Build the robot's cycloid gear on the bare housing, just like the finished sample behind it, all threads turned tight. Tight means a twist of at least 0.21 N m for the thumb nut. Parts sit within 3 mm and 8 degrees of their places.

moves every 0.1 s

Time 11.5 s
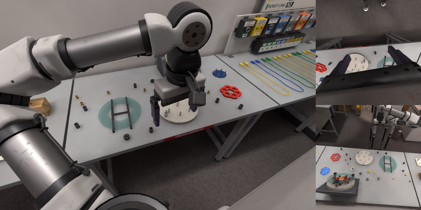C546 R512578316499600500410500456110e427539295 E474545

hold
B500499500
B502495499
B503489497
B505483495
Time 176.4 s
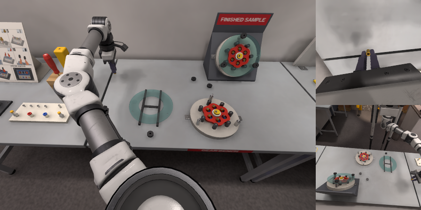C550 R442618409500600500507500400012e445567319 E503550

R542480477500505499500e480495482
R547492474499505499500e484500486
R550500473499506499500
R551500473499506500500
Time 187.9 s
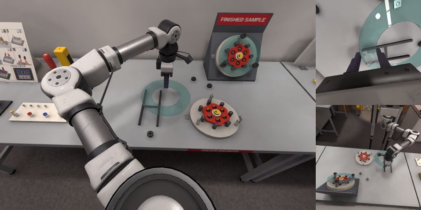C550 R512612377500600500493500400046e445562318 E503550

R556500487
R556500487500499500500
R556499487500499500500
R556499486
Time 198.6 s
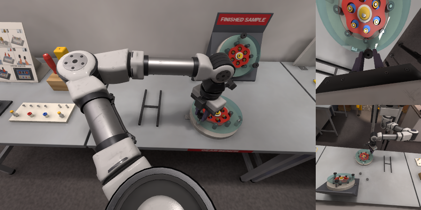C550 R542618333500600500557500418026e453556323 E503550

R499504499
R499505500
R500506500
R500506500
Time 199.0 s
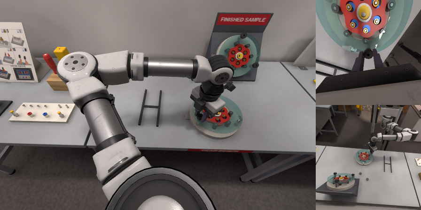C550 R542619333500600500556500417026e453556323 E503550

hold
hold
R500500500
hold
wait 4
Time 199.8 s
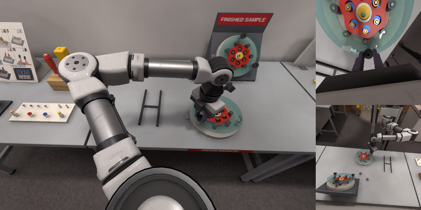C550 R542620333500600500556500417025e453557323 E503550

R500500500500522500500
R500500500500544500500
R500500500500555500500
R500500500500555500500
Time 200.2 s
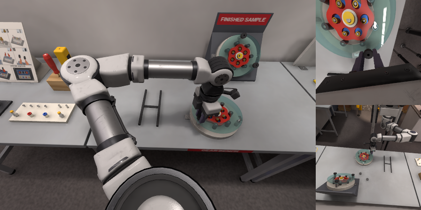C550 R542620333500600500512500401025e453560324 E503550

R500500500500556500500
R500500500500556500500
R500500500501556500500
R500500500501556500500
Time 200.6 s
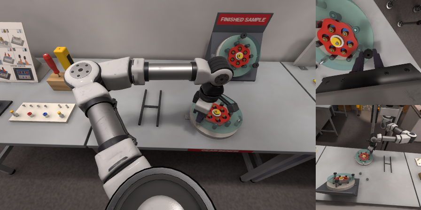C550 R542620333500600500438500422025e453564324 E503550

R500500500501556500500
R500500500501556500500
R500500500501556500500
R500500500500556499500e500513501
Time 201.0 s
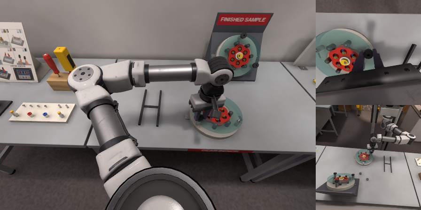C550 R542620333500600500401500489025e453567325 E503550

R499500500500556499500
R499500500500556499500
R499500500501556499500
R499500500500555499500
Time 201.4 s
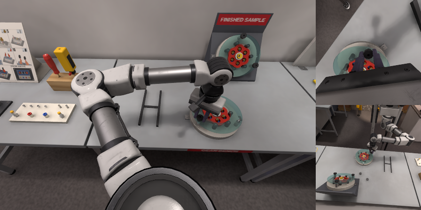C550 R542621333500600500416500555025e453571325 E503550

R499500500500555500500
R499500500500553500511
R499500500500535500500
hold
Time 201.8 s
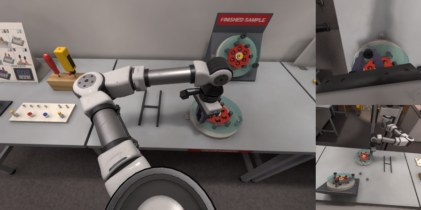C550 R542621333500600500478500598033e453573326 E503550

R500500500500502500500
hold
hold
hold
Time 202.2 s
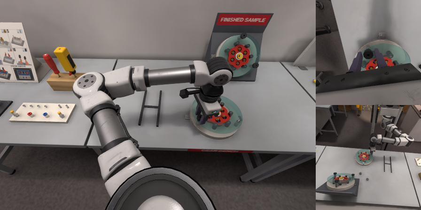C550 R542621333500600500480500598036e453573326 E503550

R500500500500477500500
R500500500500453500500
R500500500500441500500e498495499
R500500500500441500500
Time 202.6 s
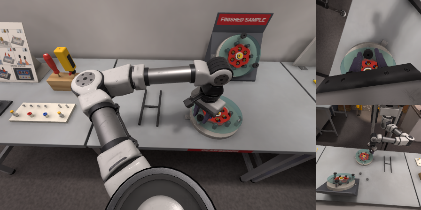C550 R542620333500600501427500568036e453571325 E503550

R500500500500441500500
R500500500499441500500
R500500500499441500500
R500500500500440500500e498493499
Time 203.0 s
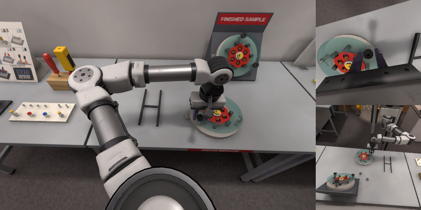C550 R542620333500600500400500492036e453567325 E503550

R500500500500440500500
R500500500500441500500
R500500500500441500500
R500500500500441500500
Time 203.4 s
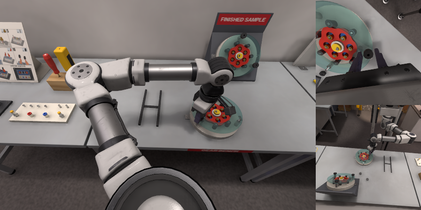C550 R542621333500600500439500421036e453564325 E503550

R500500500500440500500
R500500500500440500500e500493499
R500500500500441500500
R500500500500441499500
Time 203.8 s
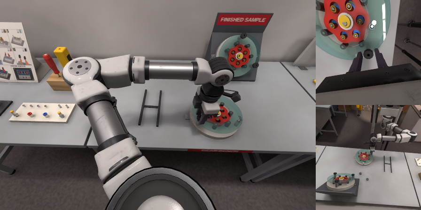C550 R542621333500600500518500402036e453560324 E503550

R500500500500441499500
R500499500499441500500
R500499500499441500500
R500500500500440500500
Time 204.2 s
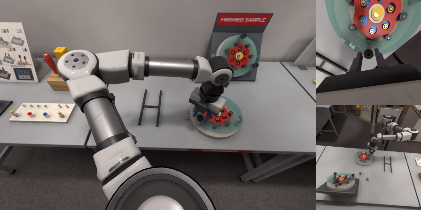C550 R542620333500600499579500439036e453555323 E503550

R500500500500440500500
R500500500500441500500
R500500500500441500500e501486496
R500500500500441500500
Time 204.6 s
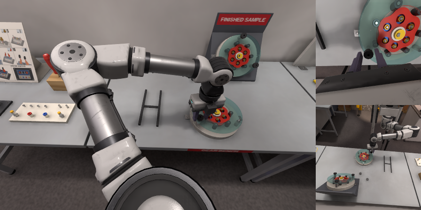C550 R542621333500600500596500528036e454548321 E503550

R500500500500440500500e500496499
R500500500499440500500e499503501
R500500500499441500500
R500500500500445500500
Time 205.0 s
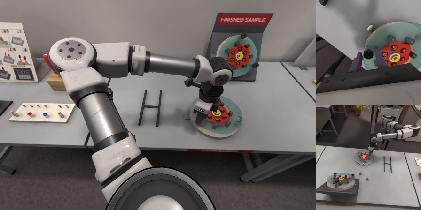C550 R542621333500600500544500590036e454547321 E503550

R500499500500464500500e502491497
R500500500500485500500
hold
R500500500500500500464
hold
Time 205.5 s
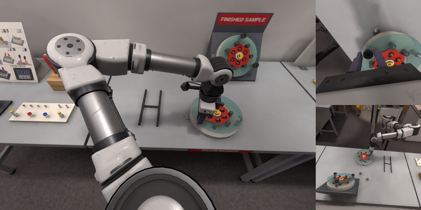C550 R542620333501600500523500597036e455544320 E503550

hold
hold
hold
hold
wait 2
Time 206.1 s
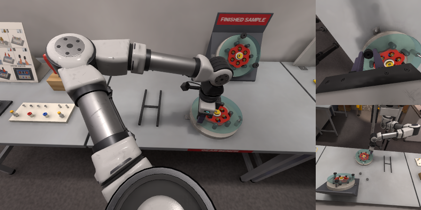C550 R542620333501600500523500597027e455544320 E503550

R500500500500523500500
R500500500500546500500
R500500500500558500500
R500500500501559500500
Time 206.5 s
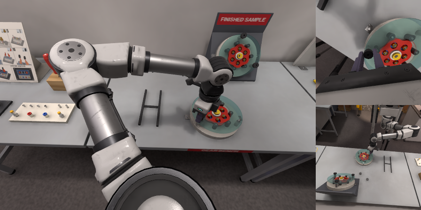C550 R542620333500600500567500574027e454548321 E503550

R500500500501559500500
R500500500500559500500e497517504
R500501500500559500500
R500501500500559500500
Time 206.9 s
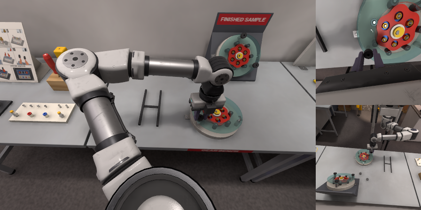C550 R542620333500600500600500500027e453555323 E503550

R500501500500559500500
R499501500500559500500
R499501500500559499500
R499501500500559500500e497515502
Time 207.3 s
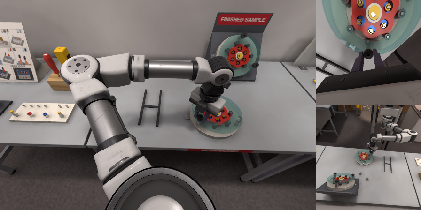C550 R542620333500600500568500426027e453559324 E503550

R499501500500559500500
R499501500500559500500
R499501500500559500500
R499501500500559500500
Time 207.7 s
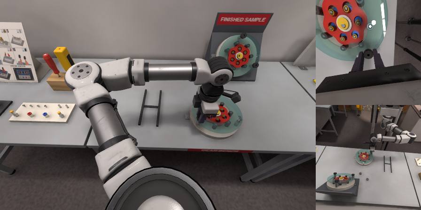C550 R542620333500600500491500400027e453564325 E503550

R499501500501559500500
R499501500501559500500
R499501500500559500500
R499501500500560500500e500511501
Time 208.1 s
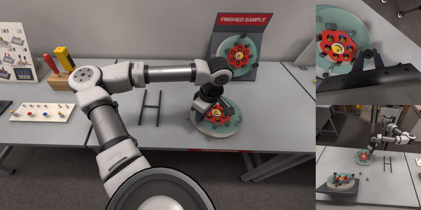C550 R542620333500600500421500439027e453568325 E503550

R499501500500560500500
R499501500501559500500
R499501500501559500500
R499501500500559500500
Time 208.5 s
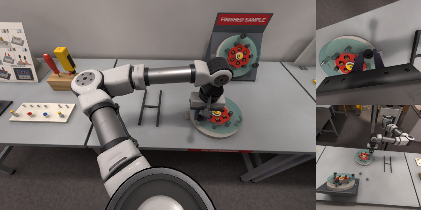C550 R542621333500600501402500518027e453571325 E503550

R499501500500559500500
R499501500500559500500e502511501
R499501500500559500500
R499501500500555500510
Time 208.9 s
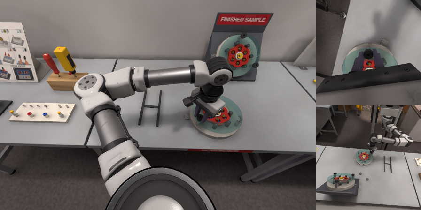C550 R542620333500600500447500585027e454575326 E503550

R499501500500536500509
R499501500500515500500
hold
hold
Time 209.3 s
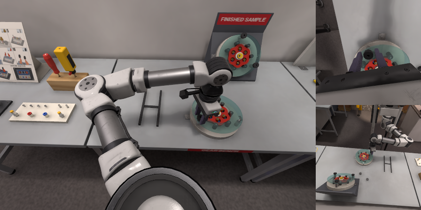C550 R542621333500600500477500597036e454576326 E503550

hold
hold
hold
R501500500500477500500
R501500500500454500500
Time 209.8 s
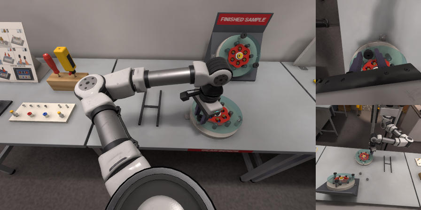C550 R542621333500600500458500591036e454576326 E503550

R500500500500441500500
R499499500500441500500
R500500500500441500500e500496500
R500500500500441500500
